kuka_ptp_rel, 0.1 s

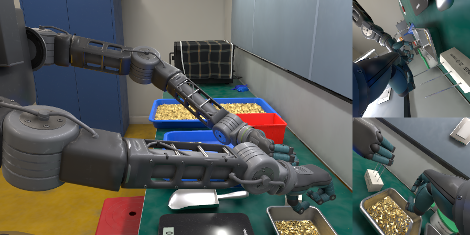R joints 72 13 -85 40 84 -16 -6, 809 -56 96, 36 21 -91, 79 45 42, 6, tips 18 31 107, 18 62 108, 7 43 74, -10 40 66. L joints 80 20 -117 52 75 28 -59, 806 73 138, 98 -11 -13, 10 99 -6, 0, tips 17 -40 106, 19 -50 108, 7 -44 64, -10 -43 57. Torso joints 287. Base. Camera 610 -674 488, -15 94 -31, 99 15 -2

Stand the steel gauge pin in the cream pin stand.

R: GRIP(6.8)
L: PTP_REL {A1 -0.31, A2 -0.27, A3 0.01, A4 -0.47, A5 -0.15, A6 0.18, A7 0.11}
